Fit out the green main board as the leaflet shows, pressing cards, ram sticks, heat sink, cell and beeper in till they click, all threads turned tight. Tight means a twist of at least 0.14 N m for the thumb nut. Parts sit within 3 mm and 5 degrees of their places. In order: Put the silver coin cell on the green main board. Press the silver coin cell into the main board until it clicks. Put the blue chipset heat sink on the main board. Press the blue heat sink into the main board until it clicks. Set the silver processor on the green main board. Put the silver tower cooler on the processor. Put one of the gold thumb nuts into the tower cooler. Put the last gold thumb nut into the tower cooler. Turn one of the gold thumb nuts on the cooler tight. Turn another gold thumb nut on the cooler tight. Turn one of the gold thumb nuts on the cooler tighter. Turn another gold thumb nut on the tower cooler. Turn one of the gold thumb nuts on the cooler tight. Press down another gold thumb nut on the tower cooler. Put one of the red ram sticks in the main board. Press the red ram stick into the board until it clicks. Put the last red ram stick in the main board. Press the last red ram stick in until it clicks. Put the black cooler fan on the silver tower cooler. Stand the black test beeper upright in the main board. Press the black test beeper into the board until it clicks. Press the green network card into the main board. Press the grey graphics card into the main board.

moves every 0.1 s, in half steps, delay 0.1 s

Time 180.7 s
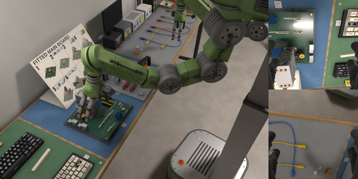C545 R566698575500600500466500406126t518426647i518574647m482574647r482426647e617661523 L446694409486599494454488412126t519574646i518426647m482426646r482574647e525663422

L416558482497492507500
L418564496496492509500
L422568509496494509500
L430568517498496508500
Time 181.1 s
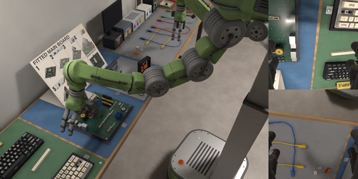C545 R566698575500600500466500406126t518426647i518574647m482574647r482426647e617661523 L427708407483598490460484410126t519574646i518426647m482426646r482574647e513662421

L444562520499496506500
L459554520
L477538516
L491524509500500504500
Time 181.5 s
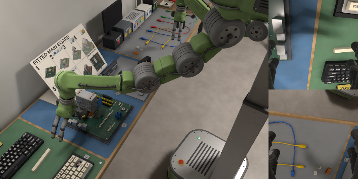C545 R566698575500600500466500406126t518426647i518574647m482574647r482426647e618661523 L418719410482598490462483409126t519574646i518426647m482426646r482574647e506657422

Le496478503
Le496474503
L502498501
hold
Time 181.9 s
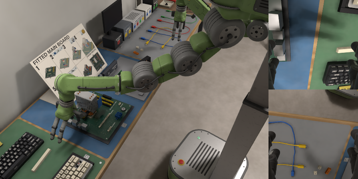C545 R566698575500600500466500406126t518426647i518574647m482574647r482426647e618661523 L417721410480598490462483409126t519574646i518426647m482426646r482574647e507658423

hold
L504498502
hold
L519498507
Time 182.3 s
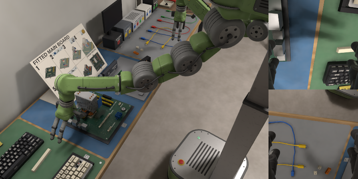C545 R566698575500600500466500406126t518426647i518574647m482574647r482426647e618661523 L417721410480597490462483409126t519574646i518426647m482426646r482574647e507658423

L547500518
L544502528
L505500531
L469498527
